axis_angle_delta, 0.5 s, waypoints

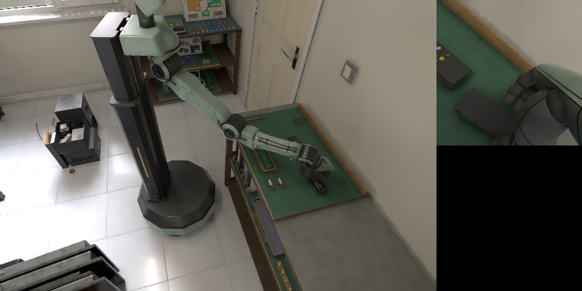R 794 -280 55, 0 0 -100, 93 37 0, 63, tips 19 15 149, 31 98 150, 9 97 150, -13 48 80. Camera 334 -1015 1087, -1 66 -75, 100 3 0

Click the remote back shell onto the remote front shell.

position: 0.0 0.0 -1.2; rotation: -0.32 -0.91 -0.25 0.1; gripper: 6.2; thumb: 0.0 0.1 0.0; index: 0.0 -0.2 0.0; middle: 0.0 -0.2 0.0; ring: 0.0 -0.1 0.0
